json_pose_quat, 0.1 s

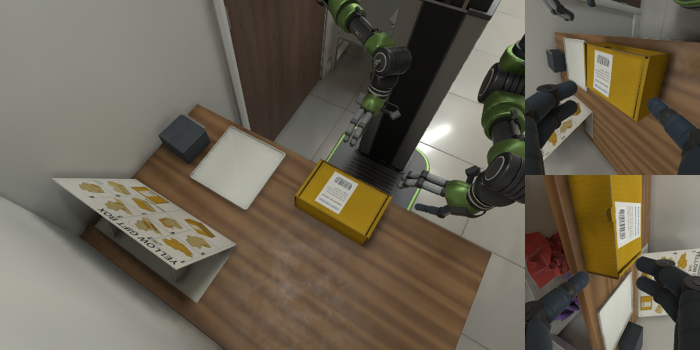R 366 -48 120, 87 -2 -50, 50 -1 87, 49, tips 0 -34 146, 12 33 147, -12 33 147. L 483 161 195, 2 -75 -66, 4 66 -75, 74, tips 0 46 146, 12 -45 147, -12 -45 146. Base. Camera 930 103 979, -34 -32 -88, -55 83 -9
{"right": {"position": [0.366, -0.048, 0.120], "rotation": [0.360, 0.618, 0.606, 0.349], "gripper": 0.049, "thumb": [0.000, -0.034, 0.146], "index": [0.012, 0.033, 0.147], "middle": [-0.012, 0.033, 0.147]}, "left": {"position": [0.483, 0.161, 0.195], "rotation": [0.019, 0.015, 0.911, -0.412], "gripper": 0.074, "thumb": [0.000, 0.046, 0.146], "index": [0.012, -0.045, 0.147], "middle": [-0.012, -0.045, 0.146]}, "base": [0.000, 0.000, 0.000]}

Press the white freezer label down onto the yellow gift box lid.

{"right": {"position": [0.365, -0.048, 0.120], "gripper": 0.050}, "left": {"gripper": 0.075, "thumb": [0.000, 0.047, 0.145]}}
